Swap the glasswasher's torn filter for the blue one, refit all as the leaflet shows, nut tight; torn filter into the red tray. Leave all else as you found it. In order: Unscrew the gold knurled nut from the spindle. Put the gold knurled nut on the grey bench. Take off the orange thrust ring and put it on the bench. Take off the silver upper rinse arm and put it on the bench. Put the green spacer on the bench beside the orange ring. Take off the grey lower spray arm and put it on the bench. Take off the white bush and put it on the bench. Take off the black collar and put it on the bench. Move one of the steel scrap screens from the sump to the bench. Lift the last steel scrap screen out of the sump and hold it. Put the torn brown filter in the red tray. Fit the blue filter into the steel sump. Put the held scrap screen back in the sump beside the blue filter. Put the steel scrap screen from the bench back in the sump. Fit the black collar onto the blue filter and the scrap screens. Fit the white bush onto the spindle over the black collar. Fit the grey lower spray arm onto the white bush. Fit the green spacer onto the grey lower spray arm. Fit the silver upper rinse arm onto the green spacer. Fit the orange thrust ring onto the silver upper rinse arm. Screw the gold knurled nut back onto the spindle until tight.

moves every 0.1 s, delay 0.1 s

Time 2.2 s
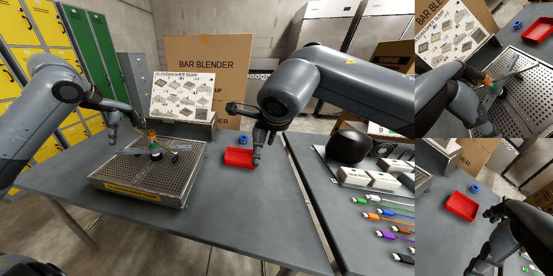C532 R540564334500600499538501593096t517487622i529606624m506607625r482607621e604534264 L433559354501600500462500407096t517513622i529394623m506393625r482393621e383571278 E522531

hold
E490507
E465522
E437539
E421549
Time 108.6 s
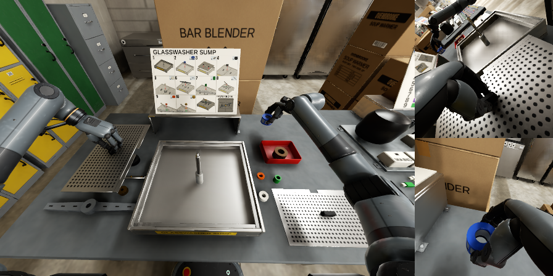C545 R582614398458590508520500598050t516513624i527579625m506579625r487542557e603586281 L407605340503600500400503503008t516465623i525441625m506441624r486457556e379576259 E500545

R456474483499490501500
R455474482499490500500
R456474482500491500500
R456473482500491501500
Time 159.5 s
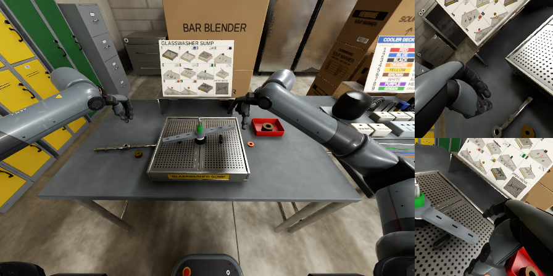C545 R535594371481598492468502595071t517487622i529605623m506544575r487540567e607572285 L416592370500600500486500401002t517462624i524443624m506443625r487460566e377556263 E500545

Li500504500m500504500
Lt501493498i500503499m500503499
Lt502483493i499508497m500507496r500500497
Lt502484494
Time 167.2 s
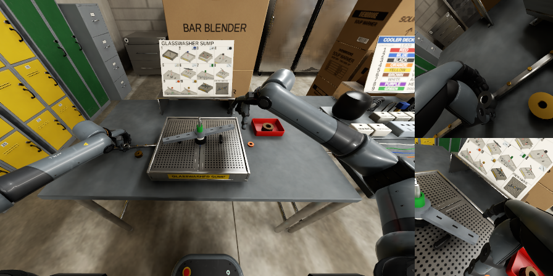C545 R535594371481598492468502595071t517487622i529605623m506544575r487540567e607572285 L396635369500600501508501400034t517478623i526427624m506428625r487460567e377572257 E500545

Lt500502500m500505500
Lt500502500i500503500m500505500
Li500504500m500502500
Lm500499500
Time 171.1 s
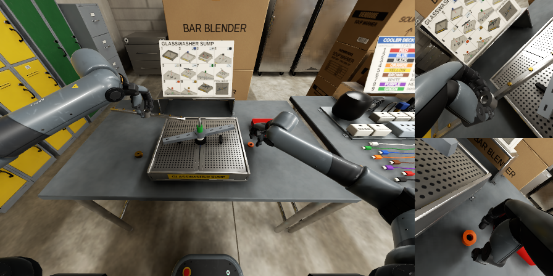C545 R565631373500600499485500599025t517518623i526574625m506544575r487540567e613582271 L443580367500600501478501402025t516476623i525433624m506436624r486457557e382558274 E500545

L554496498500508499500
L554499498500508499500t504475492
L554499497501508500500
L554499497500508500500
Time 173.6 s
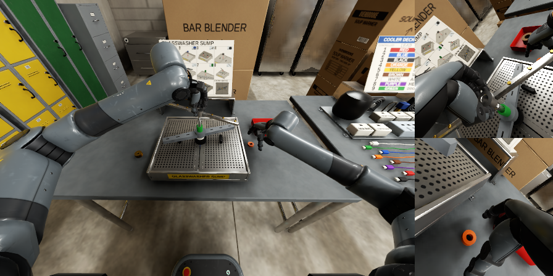C545 R565631373500600499485501599070t517488622i529605624m506544575r487540567e613582271 L493577364500600501454501411024t517475623i525433625m506436624r486457557e407562300 E500545

Rt500505501i499492501 L499505500
Rt500510502i499487501 L498510501499500500500
Rt500515501i499486499 L499515501e498503498
Rt500514496i499489494 L500518500
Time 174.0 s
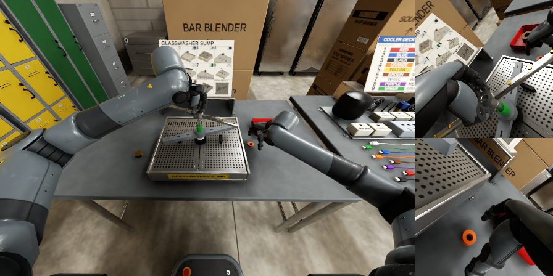C545 R565631373500600499485501599059t517494623i528594625m506544575r487540567e613582271 L493580364500600500454501411024t517475623i525433625m506436624r486457557e407563299 E500545

Rt500511493i499488487 L500520500
Rt500512486i499488486 L500521500
Rt500511487i499491490 L500521499
Rt500503499i500499500r500500499 L500516499
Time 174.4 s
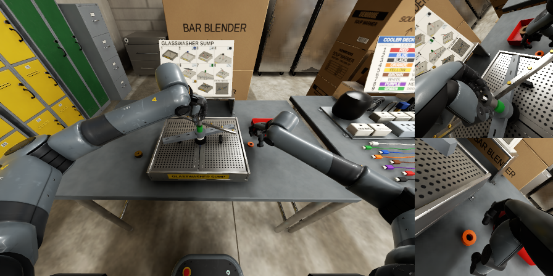C545 R565631373500600499485501599033t517511614i527578611m506544575r487540567e613582271 L493590364500600500454500411024t517475623i525433625m506436624r486457557e406566298 E500545

Rt501506499i500495498m500500497r500500497 L499509500
Rt500502498i500499499m500500499r500500499
Rt500501495m500500501r500500501
Rt500499497m500500502 L500502500
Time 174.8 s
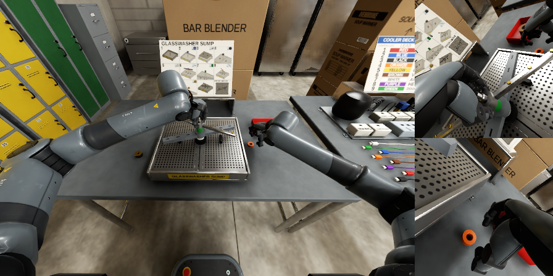C545 R565631373500600500485500599026t517517609i527575609m506544574r487540566e613582271 L493593364501600501454501411024t517475623i525433624m506436624r486457557e405568297 E500545

Rt500498500i500498499m500500501r500500501
R499501500t500501500i500500499
R495507500500501499500t500501499i500501500
R492515500i500501501
R493518501
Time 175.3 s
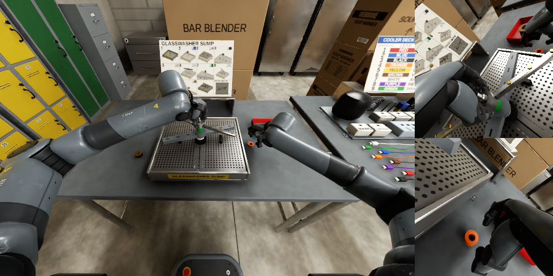C545 R563633373501600500486501599026t517517608i527575609m506544575r487540567e613583271 L493593364500600501454501411024t517475623i525433624m506436624r486457557e405568297 E500545

R495518500
R498516500
R499513500
R500507500 Lt502476493i499514496
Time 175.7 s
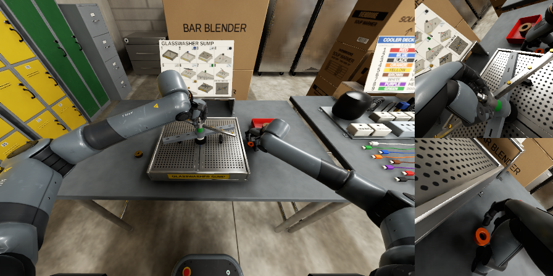C545 R561640373501600499486501599026t517517607i527575609m506544575r487540567e610587272 L493593364501600501454501411024t517475623i525433624m506436624r486457557e405568297 E500545

hold
Ri500501500
hold
Rt500503500i500497500 Lt502482495i499511497m500509497
R500502500t500505500i500495500 L500501500t501494499i500504499m500503499
Lt500501500i500499500m500499500
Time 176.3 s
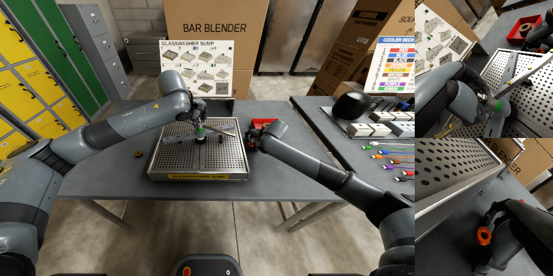C545 R561641373501600500486500599025t517518607i527575609m506544575r487540567e610587271 L493593364501600501454501411024t517475623i525433624m506436624r486457557e405568297 E500545

R501502500i500495500 Lt500501500i500499500m500499500
Rt500502500i500496500 Lt500501500i500498500m500498500
Ri500496501 L500500500t500502500i500498500m500498500
Rt500503501i500496501 Lt500505500i501495500m500493500r500501501
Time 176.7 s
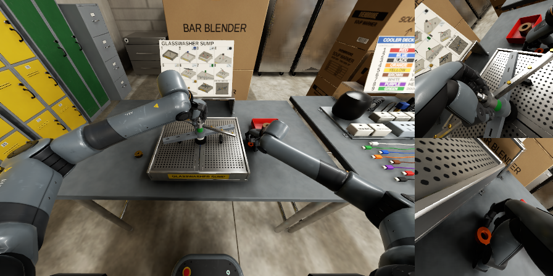C545 R562641373501600500486500599018t518522607i526568608m506544575r487540567e610587271 L493593364500600501454501411029t517478623i526431625m506434625r486457557e405568297 E500545

Rt500499500i500500501 Lt500507500i501492500m500488500r500501505
Rt500503499i500497498m500500499r500500499 Lt500504500i501494500m500491500r500503507
Rt501507498i500493497m500500497r500500497 Li500497500r500502507
Rt501510498i499491496 L500500500r500501505
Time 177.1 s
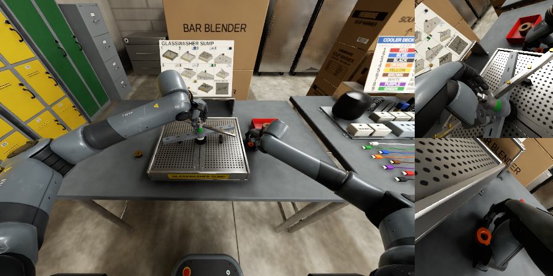C545 R562641373501600500486500599017t517522607i526567609m506544575r487540567e610587271 L493593364500600500454500411043t517483623i526423625m506424625r487459561e405568297 E500545

Rm500500497r500500497 Lm500501500r500500503
Rt501510498i499489496m500500497r500500497
R500502500m500500497r500500497 Lr500500501
R500502500t501510497m500500497r500500497
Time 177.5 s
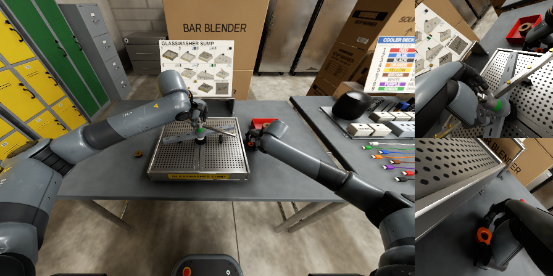C545 R562641373501600500486500599014t517524607i526567608m506544571r487540563e610587272 L493593364500600500454501411043t517483623i526423625m506423625r487460566e405568297 E500545

Rm500500497r500500497
L501501501
Rm500500497r500501497
L500500501
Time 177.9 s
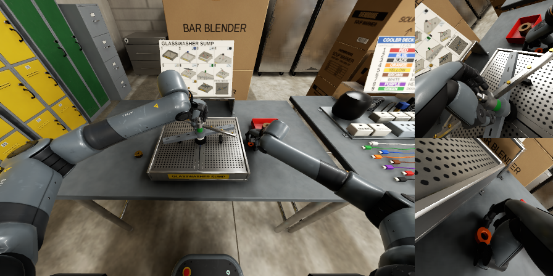C545 R562641373501600500486500599014t517525607i526567609m506544567r487540559e610587272 L493593364500600500454501411043t517483623i526423625m506424625r487460566e405568297 E500545

Rm500500497
Rm500501498r500501499
R500495500e503494501 L500493501
R500483500 L500479501
